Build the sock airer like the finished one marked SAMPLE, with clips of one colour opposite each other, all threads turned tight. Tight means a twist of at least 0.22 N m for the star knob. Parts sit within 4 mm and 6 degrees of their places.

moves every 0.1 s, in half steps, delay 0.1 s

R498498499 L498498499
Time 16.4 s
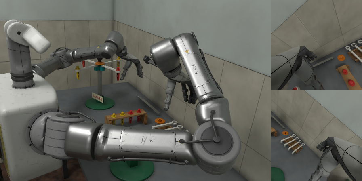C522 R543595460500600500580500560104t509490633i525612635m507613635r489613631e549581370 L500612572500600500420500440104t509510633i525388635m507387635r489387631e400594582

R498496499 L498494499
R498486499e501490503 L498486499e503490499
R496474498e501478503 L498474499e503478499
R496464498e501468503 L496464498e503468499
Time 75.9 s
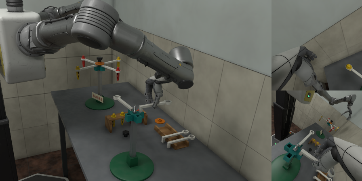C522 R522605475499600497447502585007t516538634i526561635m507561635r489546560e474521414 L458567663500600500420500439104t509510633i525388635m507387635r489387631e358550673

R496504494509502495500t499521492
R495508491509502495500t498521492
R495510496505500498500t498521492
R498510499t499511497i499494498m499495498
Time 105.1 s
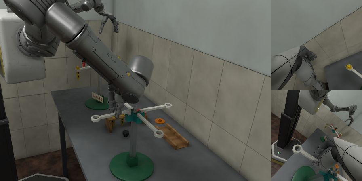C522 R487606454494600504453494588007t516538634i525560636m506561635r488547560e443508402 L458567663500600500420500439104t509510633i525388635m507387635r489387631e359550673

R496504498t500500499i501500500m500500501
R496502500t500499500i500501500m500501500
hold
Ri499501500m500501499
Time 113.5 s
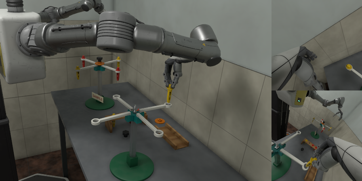C522 R540587485495600496448501585004t517539634i526561636m507558635r489547560e487527424 L458567663500600500420500439104t509510633i525388635m507387635r489387631e358550673

Rt498509497
R495496502t498509497
Rt498509497
Rt498509497
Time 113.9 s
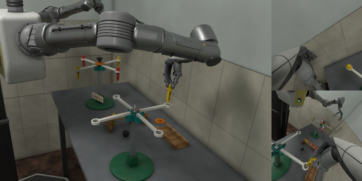C522 R540586485495600496448501585004t517539634i526561636m507558635r489547560e487527424 L458567663500600500420500439104t509510633i525388635m507387635r489387631e358550673

Rt498509497
Rt498509497
R498502499t498509497
R498508495504504500500t498509497
R499518493506504501500t498509497
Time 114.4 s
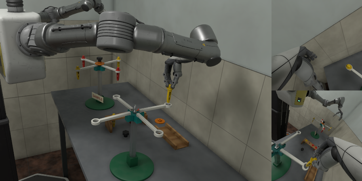C522 R540587485495600497448500586004t517539634i526561636m507558635r489547560e487527424 L458567663500600500420500439104t509510633i525388635m507387635r489387631e358550673

R498530495504502500500t498508497
R495540497503500499500t498508497
R491546500502500496500t498509497
R491548500503500495500t498509497
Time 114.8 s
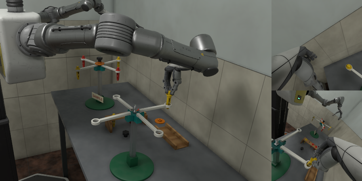C522 R540595484495600500450498586004t517539634i526561636m507558635r489547560e486529423 L458567663500600500420500439104t509510633i525388635m507387635r489387631e358550673

R493542501503500495500t498509497
R494532499502500496500t499506498i499496498m500498499
R496518500502500496500t500501500i500499500m500499500
R497508501t500499500i500501500m500501500
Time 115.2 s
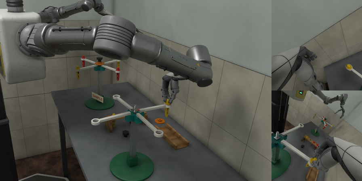C522 R539604484498600501450498586004t517539634i526561635m507558635r489547560e486531422 L458567663500600500420500439104t509510633i525388635m507387635r489387631e358550673

hold
Rt500499500i500501500m500501500
Rt500499500i500501500m500502500
Rt499496500i500504500m500505500
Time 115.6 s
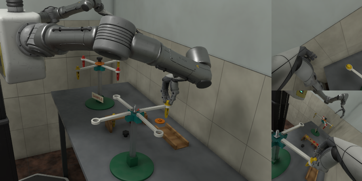C522 R539604484499600502449498586007t516537634i527562636m507559635r489547560e486531422 L458567663500600500420500439104t509510633i525388635m507387635r489387631e358550673

Rt499493500i499509500m500513500r500498504
Ri499507500m500510500r500499505
Rt500497500m500505500r500499506
R496488500r500499506
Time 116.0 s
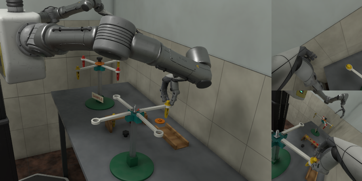C522 R539604484499600502449498586024t515531634i526570636m507570635r489546564e486531421 L458567663500600500420500439104t509510633i525388635m507387635r489387631e358550673

R496466500t500499500i500501500m500501500
R494450508r500498504
R489450524
R480468543500502500500
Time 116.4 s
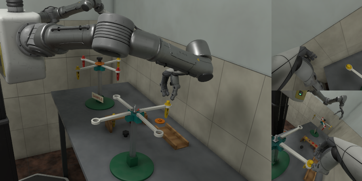C522 R539597486499600502450498586025t515530634i526571636m507571635r489544571e485529421 L458567663500600500420500439104t509510633i525388635m507387635r489387631e358550673

R471502566
R465532583500502500500
R463550593498502499500
R460556596500502500500e537526539
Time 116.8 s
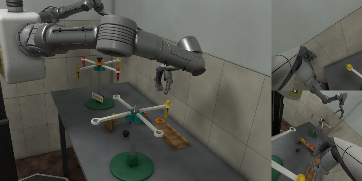C522 R533600501499600501451499587025t515530634i526571636m507571635r489543571e487530423 L458567664500600500420500439104t509510633i525388635m507387635r489387631e358550673

R459558598500502500500
R459558598501504498500
R458560595
R458560595501502498500
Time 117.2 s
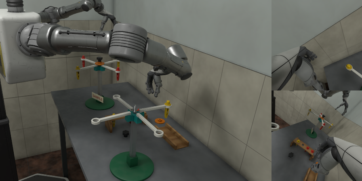C522 R525613522499600500453500588025t515530634i526571636m507571635r489543571e495536432 L458567664500600500420500439104t509510633i525388635m507387635r489387631e358550673

R460560596501502498500
R461560597
R460564594500502500500
R465570583
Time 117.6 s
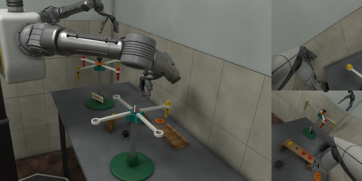C522 R517627543499600500453500589025t515530634i526571636m507571635r489543571e503545445 L458567664500600500420500439104t509510633i525388635m507387635r489387631e358550673

R472578564501502498500
R480578543
R488562521
R495540506
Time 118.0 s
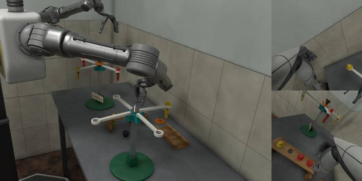C522 R512643556499600499454500589025t515530634i526571636m507571635r489543571e508556458 L458567664500600500420500439104t509510633i525388635m507387635r489387631e358550674

R498520499
R498504499
hold
hold
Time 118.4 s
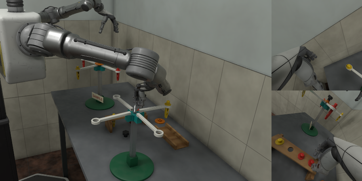C522 R512647556500600500455500589025t515530634i526571636m507571635r489543571e508560460 L458567664500600500420500439104t509510633i525388635m507387635r489387631e358550674

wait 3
R499500497
hold
R499498497
hold
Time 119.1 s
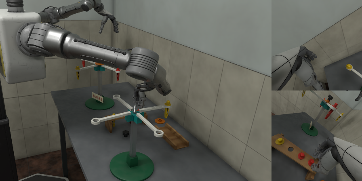C522 R512647556500600500454500589025t515530634i526571636m507571635r489543571e508560460 L458567664500600500420500439104t509510633i525388635m507387635r489387631e358550673

R498498499
hold
R498512499
R498530499t500501500i500498500m500499500
R498528499t501504500i500494500m500496500
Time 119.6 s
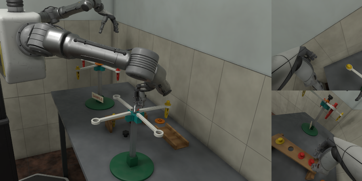C522 R512648556500600500454500589025t515530634i526571636m507571635r489543571e508561460 L458567664500600500420500439104t509510633i525388635m507387635r489387631e358550673

R497514501i500494500m500495500
R497504501t501504500i500494499m500495500
R498500499t500503500i500494499m500495500
Rt500503500i500495500m500495500
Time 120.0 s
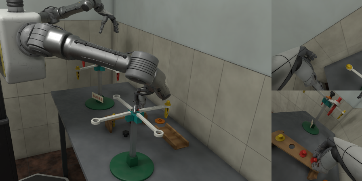C522 R512652556500600500454500589016t516534634i526565636m507566635r489543571e507564461 L458567664500600500420500439104t509510633i525388635m507387635r489387631e358550673

Rt500503500i500496500m500495500
Rt501503500i500496500m500495500
R498496499t501504500m500495500
R498476499t500501500i499499500m500499500
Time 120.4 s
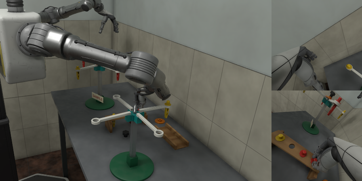C522 R512652556500600500454500589007t516537634i526560636m507561636r489543571e507564461 L458567664500600500420500439104t509510633i525388635m507387635r489387631e358550673

R498448499t501507498i499497499m500498498r500501499
R498414499t501512496i499495498m500495497r500500497e505442494
R496388498t501512496r500500497
R490378484500488500500t501512496i498494497m499494497r500500497
